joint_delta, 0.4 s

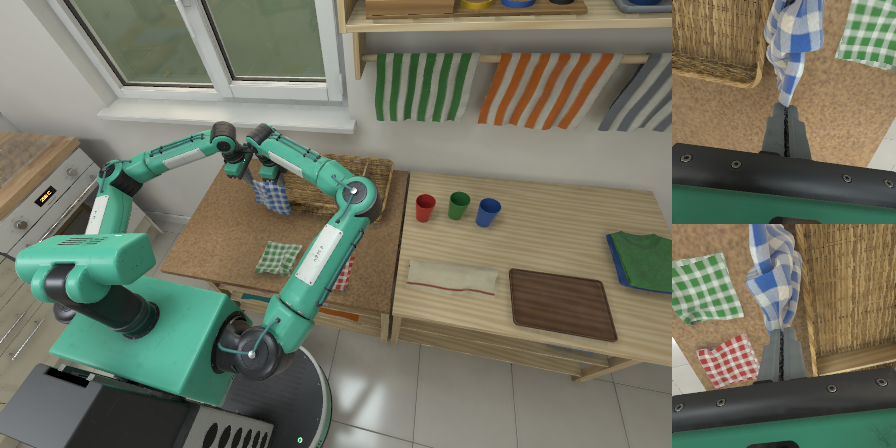R joints 110 23 -97 89 103 -88 -25, 626 -67 268, 10 1 -99, 99 -1 10, 2. L joints 99 23 -82 90 92 -99 -24, 624 58 267, 10 0 -99, -99 1 -10, 2. Torso joints 541. Base. Camera -34 -525 1038, 55 23 -80, 25 -96 -11

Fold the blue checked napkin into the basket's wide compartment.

R500501499499499500498501 L500498500498499501499501 B500501500
